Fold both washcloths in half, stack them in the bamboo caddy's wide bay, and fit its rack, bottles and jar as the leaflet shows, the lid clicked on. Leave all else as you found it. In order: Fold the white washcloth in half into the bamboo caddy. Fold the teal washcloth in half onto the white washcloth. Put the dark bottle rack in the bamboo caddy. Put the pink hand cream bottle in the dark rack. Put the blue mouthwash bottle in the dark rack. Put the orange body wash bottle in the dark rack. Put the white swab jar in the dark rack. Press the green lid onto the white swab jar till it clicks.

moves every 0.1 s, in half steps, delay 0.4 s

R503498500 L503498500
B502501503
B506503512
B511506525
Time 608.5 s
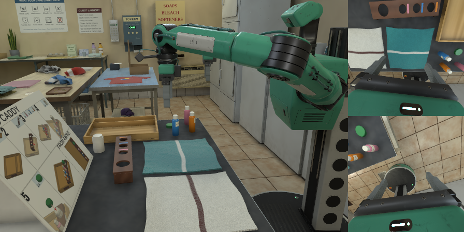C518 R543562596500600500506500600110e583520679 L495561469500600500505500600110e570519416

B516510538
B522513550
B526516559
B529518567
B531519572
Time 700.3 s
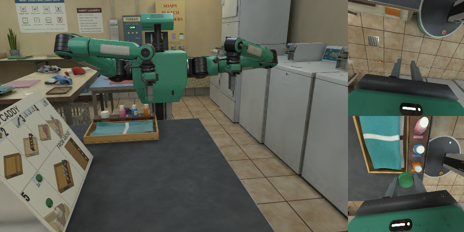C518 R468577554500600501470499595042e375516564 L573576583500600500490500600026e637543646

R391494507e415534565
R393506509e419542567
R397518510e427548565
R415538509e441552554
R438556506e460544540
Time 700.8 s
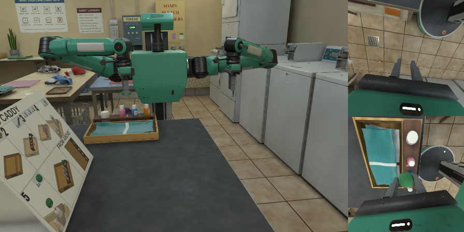C518 R440571556500600501470499595042e350520579 L573576583500600500490500600026e637543646

R465556504
R487542504
R499522501
hold
hold
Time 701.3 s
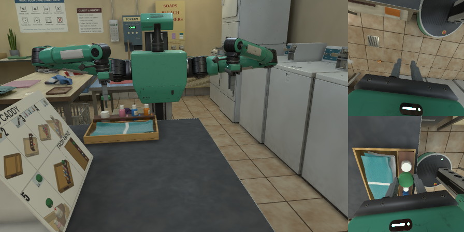C518 R417578557500600501470499595042e332532595 L572576583500600500490500600026e637543646

R500498503
hold
hold
hold
R501500501
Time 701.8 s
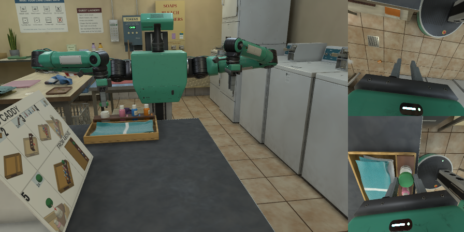C518 R415584557500600501470499595042e331535596 L573576583500600500490500600026e637543646

hold
R500498503
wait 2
R499512501
R496524501
R496532501
R497532503
R500526503
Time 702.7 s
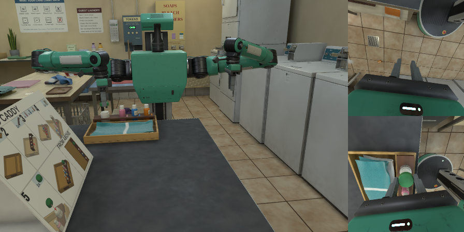C518 R415584558500600501470499595042e331535596 L573576583500600500490500600026e637543646

R500522503
R500518503
R500518503
R500518503
R500524503
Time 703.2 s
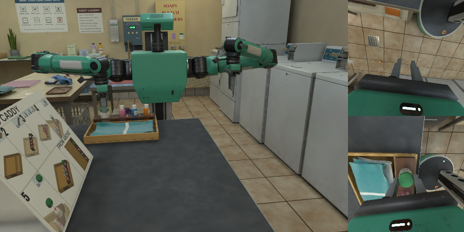C518 R415592557500600501470499595042e330538596 L573576583500600500490500600026e637543646

hold
hold
R497506503
R497494503
hold
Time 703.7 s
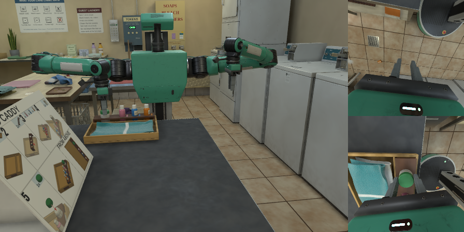C518 R415595557500600500470500595042e330539596 L573575583500600500490500600026e637543646

R500494503
hold
hold
hold
R499498501500500500513
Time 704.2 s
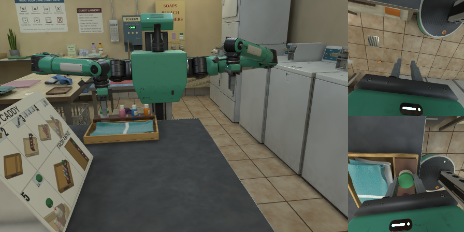C518 R415595557500600501470499595041e330539596 L573576583500600500490500600026e637543646

hold
hold
R501498501
R501494501e501492499
R501474501e503484500
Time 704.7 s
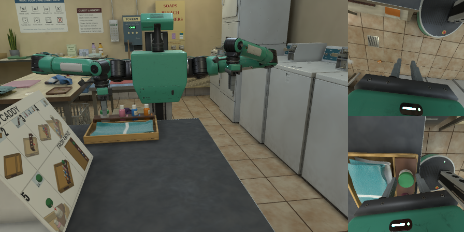C518 R415595558500600501470499595054e330539596 L573575583500600500490500600026e637543646

R503450503500500500508e506478500
R513420504e511466494
R523402506500500500519
R533396510
R538404513500500500506
R537424511
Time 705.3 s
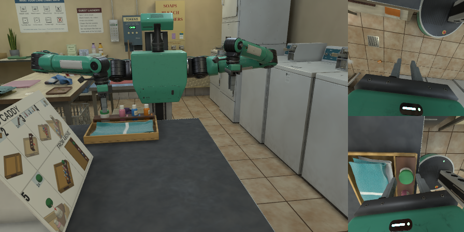C518 R415590558500600501470499595054e331536596 L573576583500600500490500600026e637543646

R527448510
R514474506e516478493
hold
hold
hold
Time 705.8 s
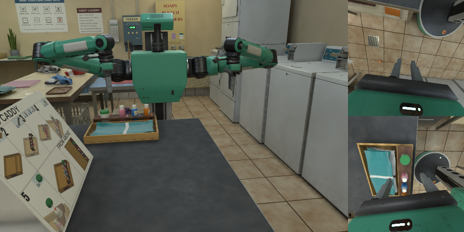C518 R424565560500600501470499595079e337525592 L573576583500600500490500600026e637543646

hold
hold
hold
hold
hold
